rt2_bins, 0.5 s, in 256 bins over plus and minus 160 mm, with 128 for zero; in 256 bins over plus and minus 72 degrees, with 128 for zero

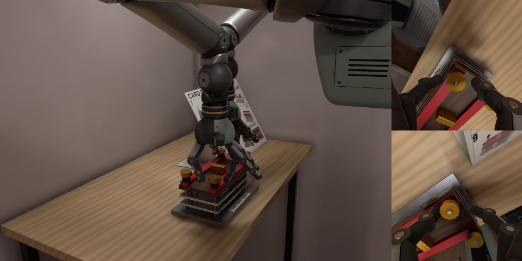R 423 -153 922, 0 0 -100, -51 -86 0, 45, tips 0 -33 145, 23 103 129, 0 29 147, -23 103 129. L 355 57 923, 1 0 -100, 88 48 1, 43, tips 0 31 145, 23 -101 131, 0 -29 147, -23 -103 129. Base. Camera 23 747 1250, 47 -84 -27, -88 -48 -2

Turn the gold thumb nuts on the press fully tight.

0 132 134 127 128 128 196 170 128 129 128 128 128 128 128 128 128 128 128 128 128 127 128 128 128 128 169 128 128 128 128 128 128 128 128 128 128 128 128 128 128 128
